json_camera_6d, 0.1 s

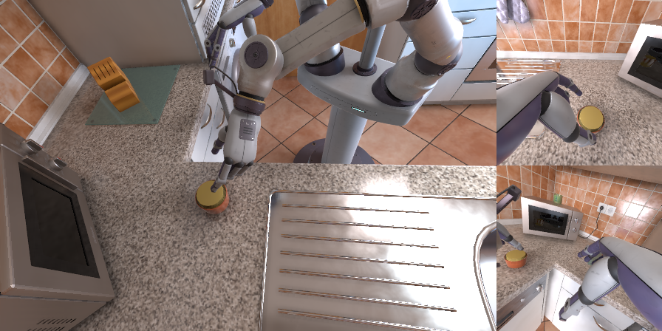R -35 -278 650, -3 82 57, -99 6 -15, 106, tips 16 -12 136, 28 115 137, 5 116 138, -18 116 134. L -70 6 560, -45 50 74, -14 -86 49, 51, tips 17 -1 137, 27 -102 138, 6 -36 98, -11 -31 88. Camera 601, -15 -52 -84
{"right": {"position": [-0.035, -0.278, 0.650], "rotation": [0.157, 0.567, -0.808, -0.987, 0.062, -0.148], "gripper": 0.106, "thumb": [0.016, -0.012, 0.136], "index": [0.028, 0.115, 0.137], "middle": [0.005, 0.116, 0.138], "ring": [-0.018, 0.116, 0.134]}, "left": {"position": [-0.070, 0.006, 0.560], "rotation": [-0.882, -0.111, -0.459, -0.145, -0.861, 0.488], "gripper": 0.051, "thumb": [0.017, -0.001, 0.137], "index": [0.027, -0.102, 0.138], "middle": [0.006, -0.036, 0.098], "ring": [-0.011, -0.031, 0.088]}}

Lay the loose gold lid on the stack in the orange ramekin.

{"right": {"position": [-0.035, -0.278, 0.650], "rotation": [0.157, 0.568, -0.808, -0.987, 0.061, -0.149], "gripper": 0.106, "thumb": [0.016, -0.012, 0.136], "index": [0.028, 0.115, 0.137], "middle": [0.005, 0.116, 0.138], "ring": [-0.018, 0.116, 0.134]}, "left": {"position": [-0.051, -0.020, 0.545], "rotation": [-0.877, -0.120, -0.465, -0.144, -0.859, 0.492], "gripper": 0.052, "thumb": [0.017, -0.001, 0.137], "index": [0.027, -0.102, 0.138], "middle": [0.005, -0.036, 0.098], "ring": [-0.011, -0.031, 0.088]}}
